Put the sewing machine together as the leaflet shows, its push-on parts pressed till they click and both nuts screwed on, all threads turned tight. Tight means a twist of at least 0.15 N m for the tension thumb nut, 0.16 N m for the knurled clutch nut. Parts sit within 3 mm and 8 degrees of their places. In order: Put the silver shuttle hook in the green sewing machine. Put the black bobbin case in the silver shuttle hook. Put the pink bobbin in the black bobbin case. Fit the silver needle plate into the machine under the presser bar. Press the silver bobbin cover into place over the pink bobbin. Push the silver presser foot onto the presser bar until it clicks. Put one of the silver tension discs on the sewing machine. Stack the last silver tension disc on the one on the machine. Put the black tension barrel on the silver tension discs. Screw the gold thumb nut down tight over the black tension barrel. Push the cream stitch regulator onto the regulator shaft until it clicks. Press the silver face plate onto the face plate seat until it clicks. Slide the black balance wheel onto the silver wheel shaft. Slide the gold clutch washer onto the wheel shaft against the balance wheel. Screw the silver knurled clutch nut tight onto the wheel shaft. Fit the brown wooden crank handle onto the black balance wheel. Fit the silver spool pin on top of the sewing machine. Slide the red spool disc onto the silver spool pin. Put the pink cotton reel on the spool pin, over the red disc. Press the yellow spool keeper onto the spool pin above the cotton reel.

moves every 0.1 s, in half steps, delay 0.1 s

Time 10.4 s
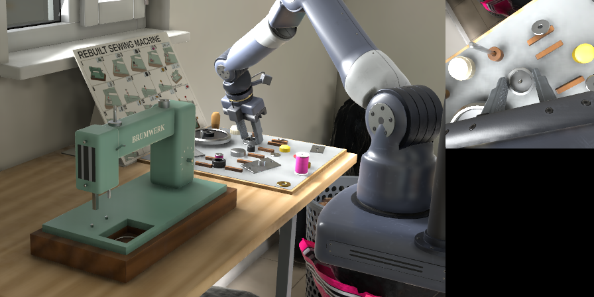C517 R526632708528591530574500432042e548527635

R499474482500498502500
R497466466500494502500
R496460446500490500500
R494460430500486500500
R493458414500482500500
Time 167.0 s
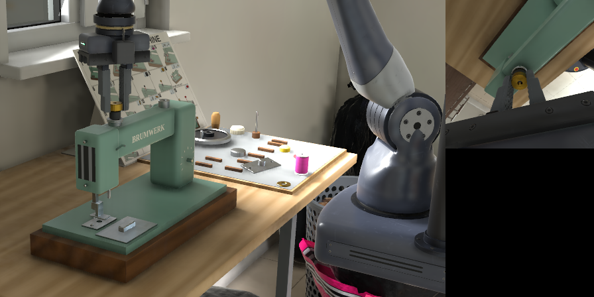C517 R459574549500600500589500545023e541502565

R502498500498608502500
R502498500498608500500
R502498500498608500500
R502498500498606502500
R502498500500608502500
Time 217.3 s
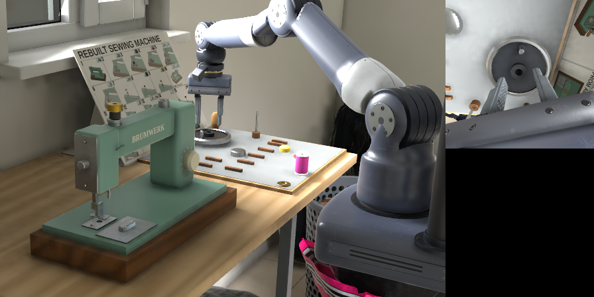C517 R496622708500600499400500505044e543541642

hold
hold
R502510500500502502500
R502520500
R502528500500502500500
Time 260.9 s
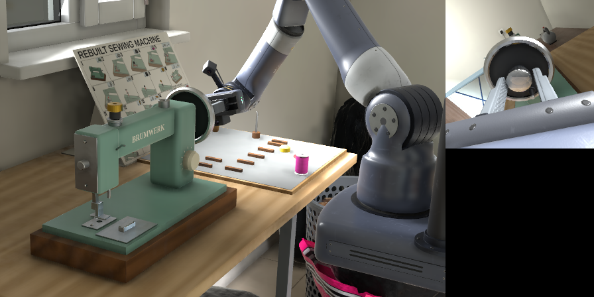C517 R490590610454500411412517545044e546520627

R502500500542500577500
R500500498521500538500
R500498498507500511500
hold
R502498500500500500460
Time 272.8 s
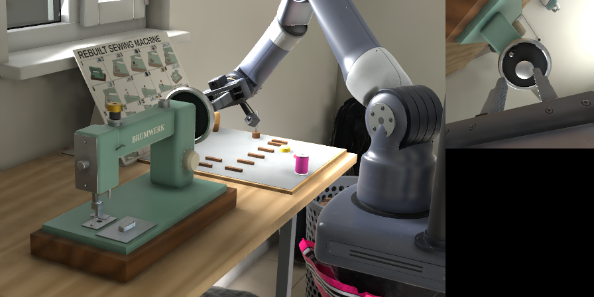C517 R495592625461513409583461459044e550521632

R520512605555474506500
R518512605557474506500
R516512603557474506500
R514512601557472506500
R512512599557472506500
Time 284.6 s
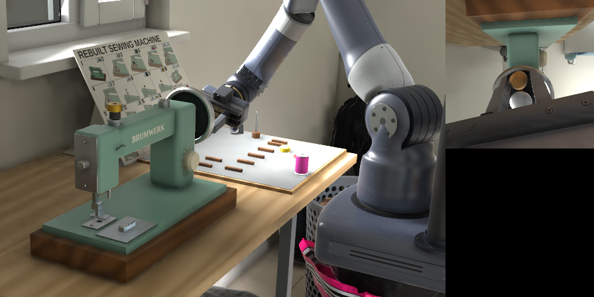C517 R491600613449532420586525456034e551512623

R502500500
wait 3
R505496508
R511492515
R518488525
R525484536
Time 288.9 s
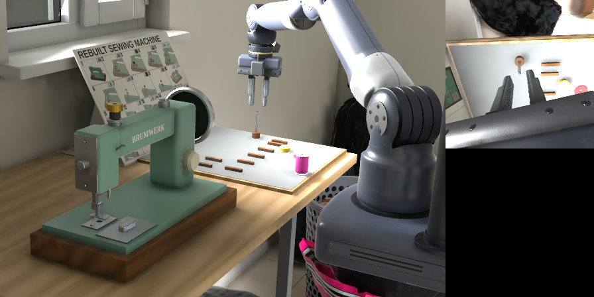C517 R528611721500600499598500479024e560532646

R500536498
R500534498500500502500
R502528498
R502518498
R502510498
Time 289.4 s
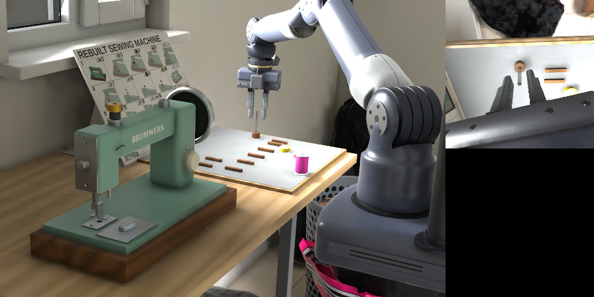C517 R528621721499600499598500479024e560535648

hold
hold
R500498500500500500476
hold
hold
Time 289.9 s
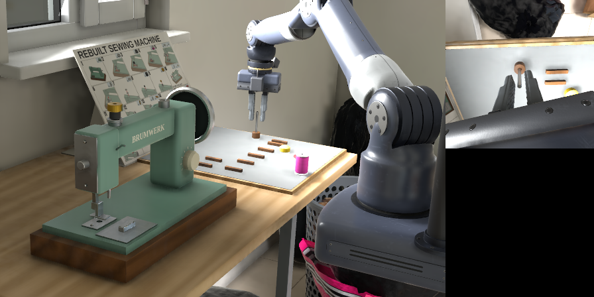C517 R528621721499600499598500479019e560536648

hold
hold
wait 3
R502490498
R502482496
R499472492
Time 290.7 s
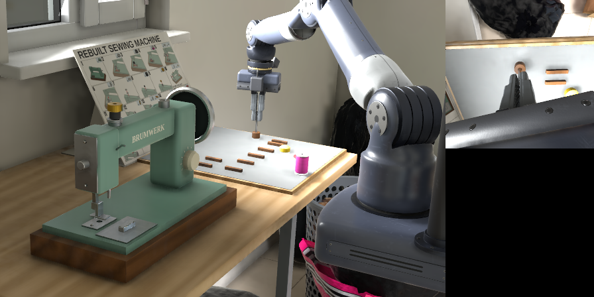C517 R528621721500600499598500479005e560536648

R495464486
R489454467
R482450449
R475446432
R469444418
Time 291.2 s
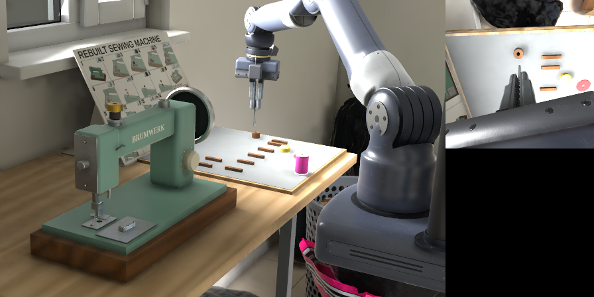C517 R526611715499600499598500479005e560527642

R469442412
R469442408
R469442408
R467440408
R467440408
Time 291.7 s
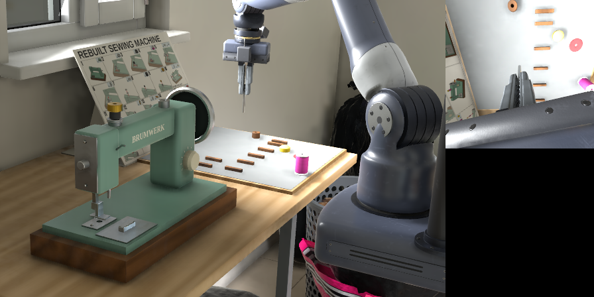C517 R518596692500600500598500479005e559509624

R467442408
R469444410
R469442410
R469442410
R469444410
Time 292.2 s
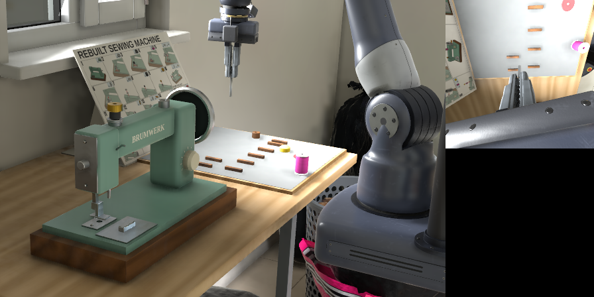C517 R509582669500600499598500479005e562498606

R469444410
R469444408
R467448408
R467450408
R466452406
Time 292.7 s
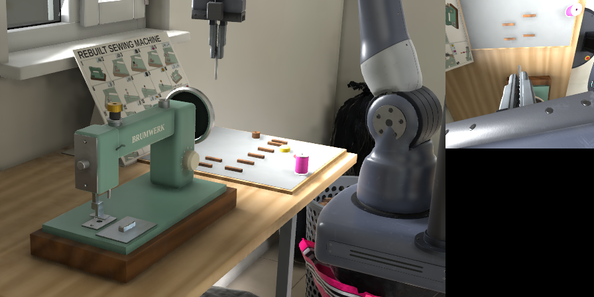C517 R500565642500600500598500479005e566493592

R466454404
R464460403
R464468403
R462480401
R462492401500500500500
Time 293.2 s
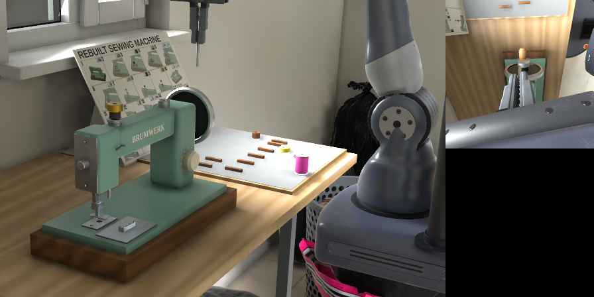C517 R490554615500600500598500479005e568491583

R462508403
R463522409
R466532422
R471538438
R483530459498500500500
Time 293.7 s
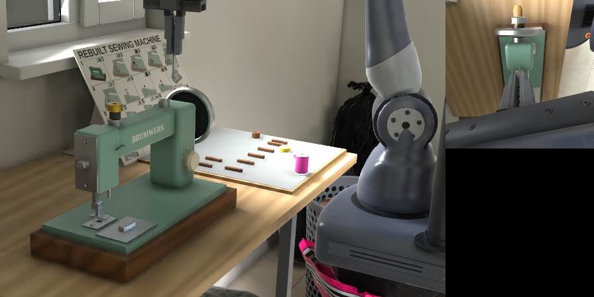C517 R480557590500600500598500479005e563492578

R492520479
R498510494
hold
hold
hold
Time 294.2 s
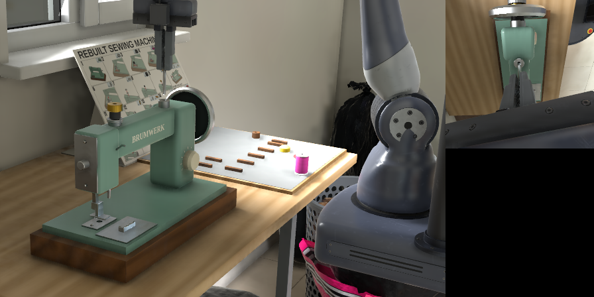C517 R477562584500600500598499479005e560493576

hold
hold
R504498504
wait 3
R500500502
R500504502
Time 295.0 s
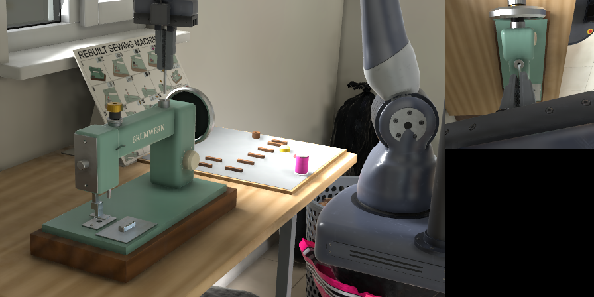C517 R477562584500600500598500479005e560492577

R500506502
R500508500498500500500
R500508500
R502508502
R504508502
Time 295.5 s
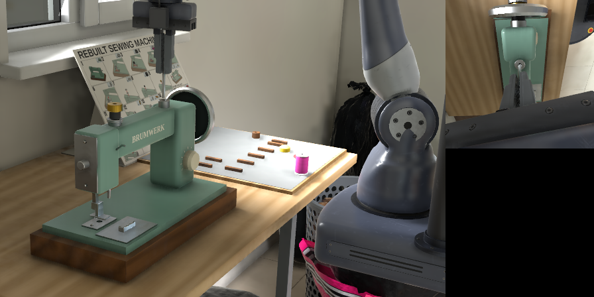C517 R477564584500600499598499479005e560493577

R502508502
R502508502
R502508502
R502508500
R502508500
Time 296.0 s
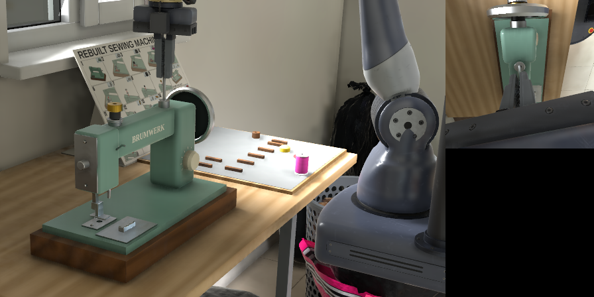C517 R477567584500600499598499479005e559493577

hold
R502504502
hold
hold
R500504500
R500508500
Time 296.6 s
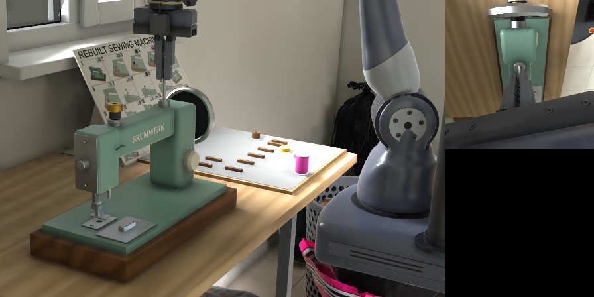C517 R477567585500600499598500479005e559493577

R502512500
R502514502
R502516502
R500518502
R500516500
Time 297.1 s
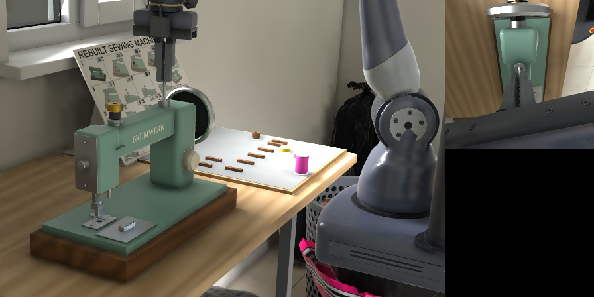C517 R477569585500600499598500479005e559493577

hold
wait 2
R502506502
R502500502500498500510
R502498500
R502498500500500500500
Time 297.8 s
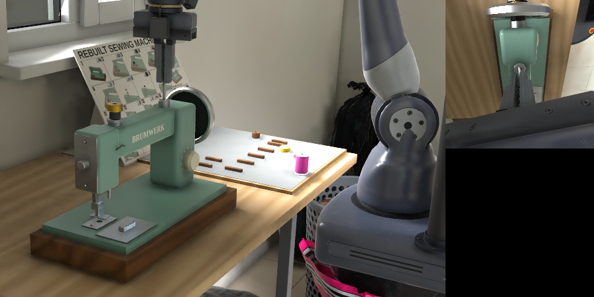C517 R477569585500600499598499479005e559493577

hold
hold
hold
R500490502
R500480502
R504470504
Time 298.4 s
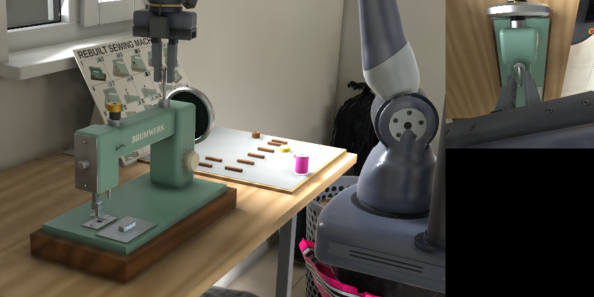C517 R477568584500600499598499479015e559493577

R509464509
R518470525
R527482540500502500503
R543496559
R554508574500504500505
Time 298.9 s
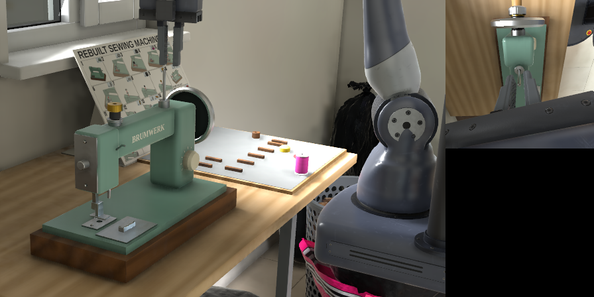C517 R480561589500600499598500479018e563492578

R561516581500506500500
R563520585500508500506
R563522587500510500500
R565524587500512500505
R565528587500514500500
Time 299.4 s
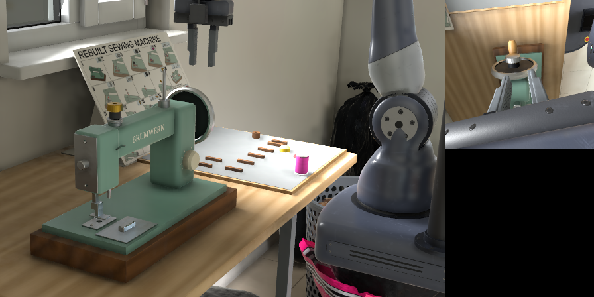C517 R496565611500600498596500473029e572490581

R565528585502514500506
R563530585502514500500
R563534585502514500506
R565538583502516498500
R563538581502516500504
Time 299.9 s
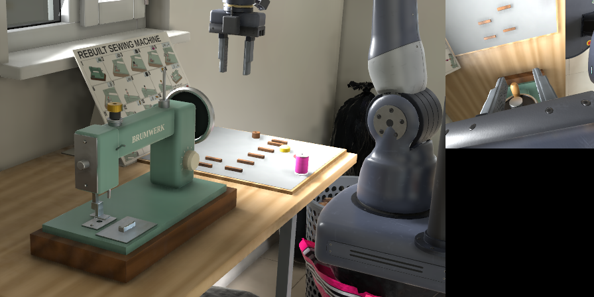C517 R513574635499600498592500460046e575490585

R562542579502516500500
R562546577502516498500
R562554573500516498500
R562560567502516500500
R561566563502514500500
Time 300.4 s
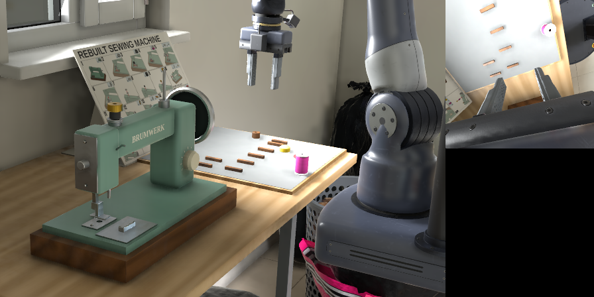C517 R528584654499600498585500448050e574492595

R559570558502514498500
R556576552502514498500
R556578548502512498500
R556582546502510500500
R552580544502508500500
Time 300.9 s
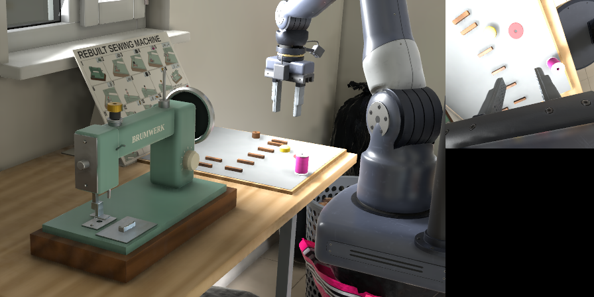C517 R545606672500600499577499436050e573497611

R541576537
R530566528500502500500
R517548517
R509528507
R504512502
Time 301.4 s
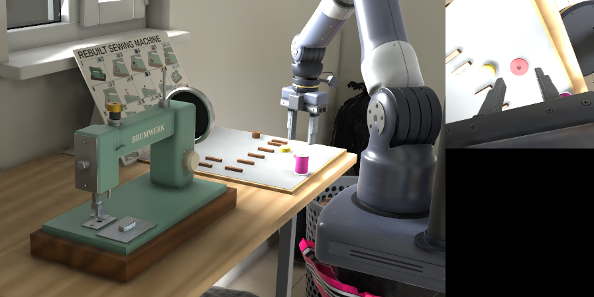C517 R555625681500600498574499433050e574506626

hold
hold
hold
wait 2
R498500496
hold
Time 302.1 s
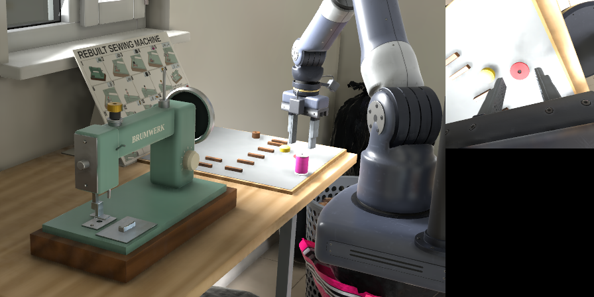C517 R556626681500600499574499433050e573507627

hold
hold
R500508500502500500500
R500520500
R500530498
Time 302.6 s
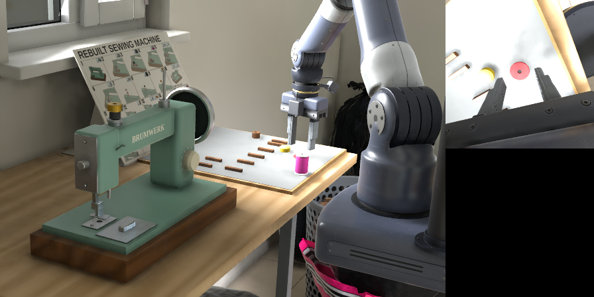C517 R555628681500600500574500433050e573507627

R500532498
R502524498
R502514500
hold
hold
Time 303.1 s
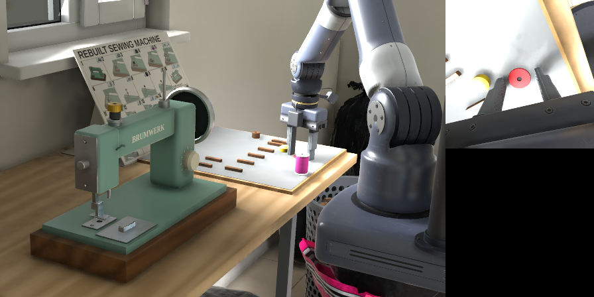C517 R555634681500600500574500433050e572510631

R500500500500500500460
R500500498500500500460
R500500498500500500460
R500500498500500500463
hold
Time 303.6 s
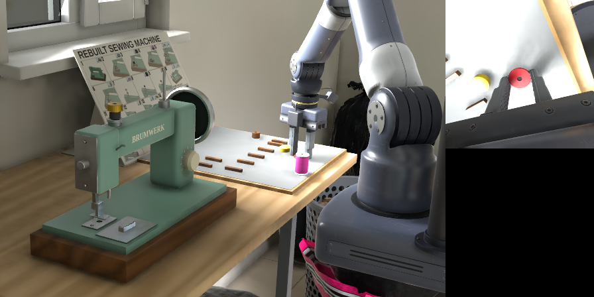C517 R555634681500600500574500433034e572510631

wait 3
R500494498
R498486496
R491470489
R482456477
R469444462
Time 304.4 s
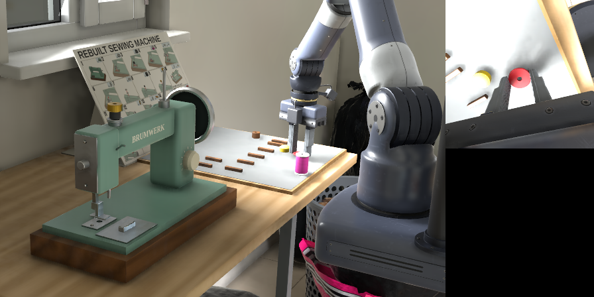C517 R554631680500600500574500433034e572508628

R458436451
R453432444
R449430438
R449432436
R451434438
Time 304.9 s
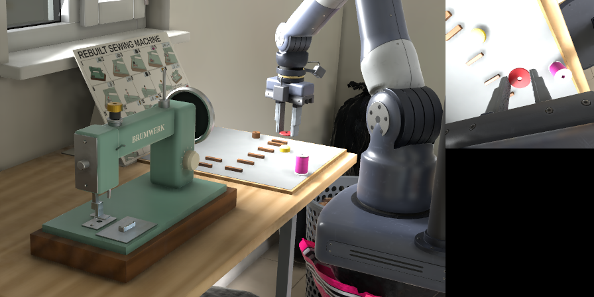C517 R544616668500600500574500433034e571498611

R449432438
R449432436
R449434436
R449436436
R449434436
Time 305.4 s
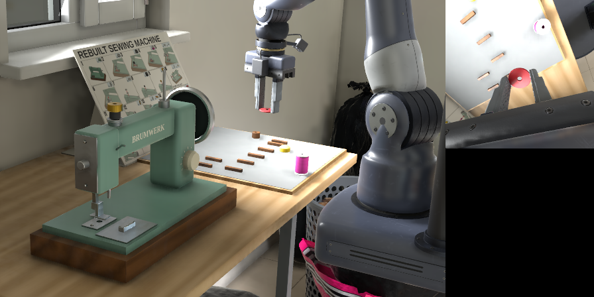C517 R529595649500600500574500433034e574491594

R449436436
R449438434
R448436432
R448438432
R446440432
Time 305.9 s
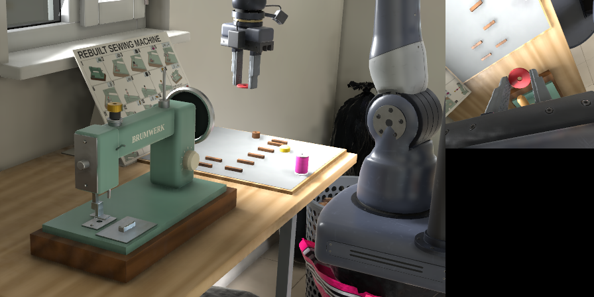C517 R515578631500600500574500433034e578489583

R446442432
R446444430
R446446430
R444450428
R442458426
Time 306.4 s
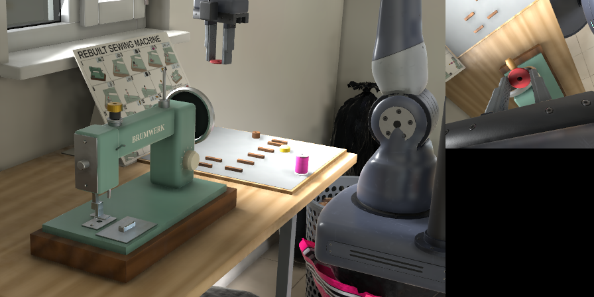C517 R501562611500600500574500433034e577489579

R440464425
R438478425
R436494429
R443512442
R454526455
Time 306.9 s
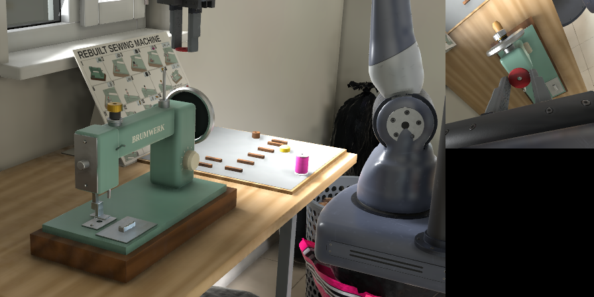C517 R484554591501600500574500433034e567491577

R470526474
R483520487
R496510496500500500500
hold
hold
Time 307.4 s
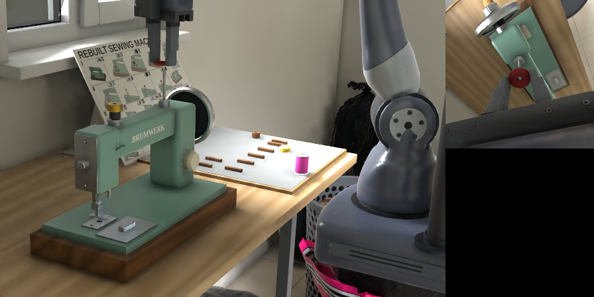C517 R476560584501600500574500433034e560493576

hold
hold
R502498504
R504498504
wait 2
R502500502
hold
R502500502
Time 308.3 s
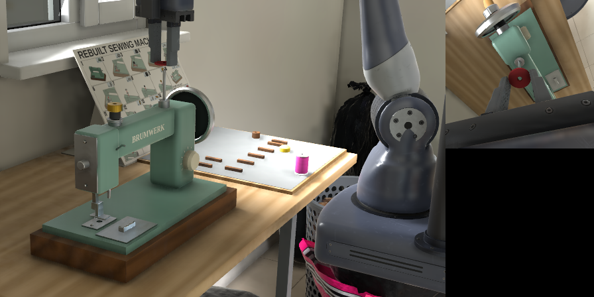C517 R477560584501600500574500433034e560493576

R502502502
R502506502
R502508502500500498500
R502508502
R502508502
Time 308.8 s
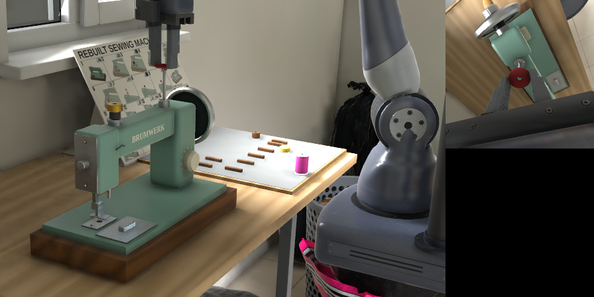C517 R477562584502600500574499433034e559493577

R502508500
R502508500
R502508500
R502508502
R502506502
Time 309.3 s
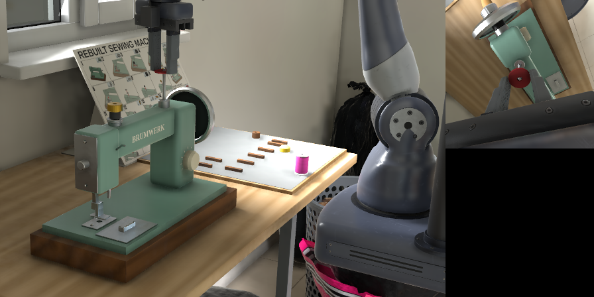C517 R477564584502600500574499433034e559493577

hold
hold
hold
R502506500
R502518502
R502526502
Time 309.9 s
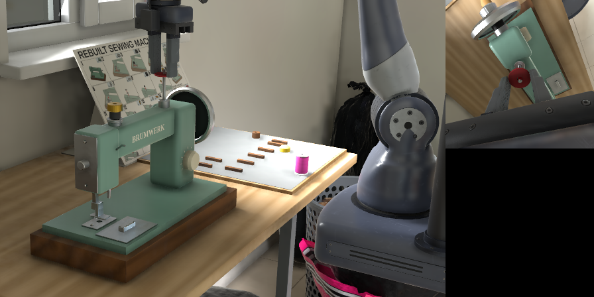C517 R477565584502600500574499433034e559493577

R502532502
R502532502
R502532502
R502526500
R504522500
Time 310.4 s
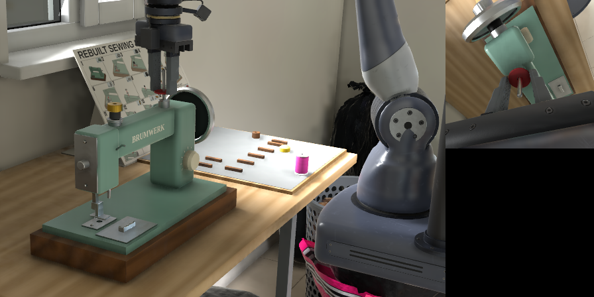C517 R477574585502600500574499433034e557494577

R502514500
R502508502
hold
hold
R502502502500500500511
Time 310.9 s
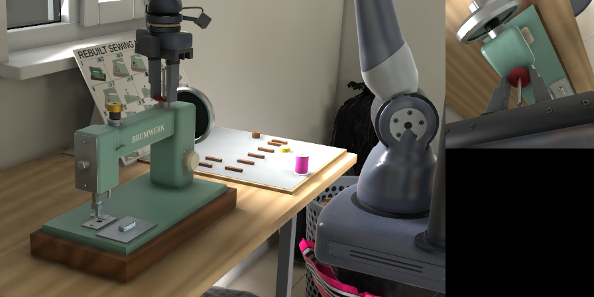C517 R477577585502600500574499433034e556494577

hold
hold
R502498500
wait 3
R502490502
R502480502
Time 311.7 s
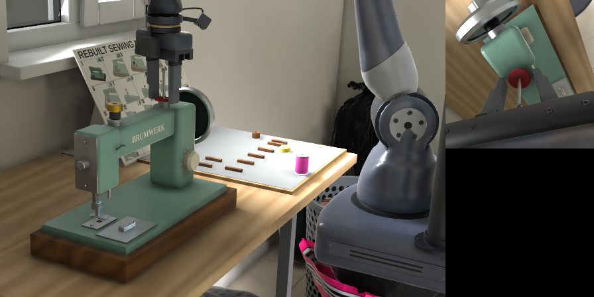C517 R477578585502600500574499433045e556494577

R509466507
R517456517
R533454534500502502500
R548458548500504502500
R565468561500506500500
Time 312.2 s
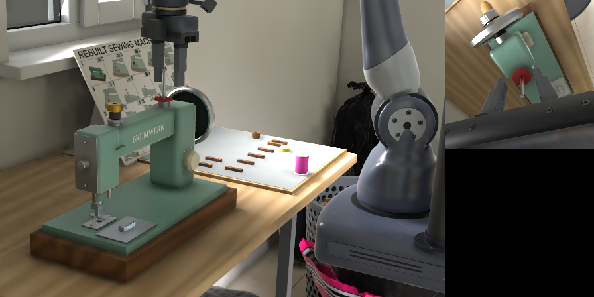C517 R480569588501600500574499433045e562492577

R576482568500506500500
R580502572500508500500
R582518570500510500500
R582532568500510500500
R579540564500510500500
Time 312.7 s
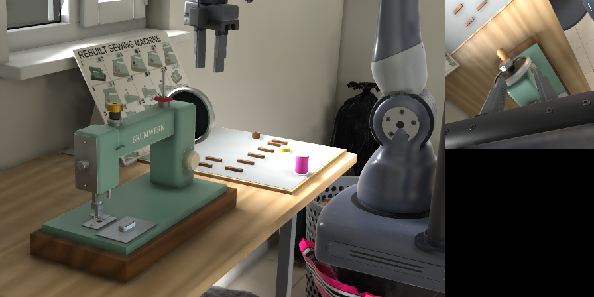C517 R500567607500600499569499428045e577489578

R577548562500510500500
R575556560500510500500
R575560558502508500500
R575562556502508500500
R575564556502508500500
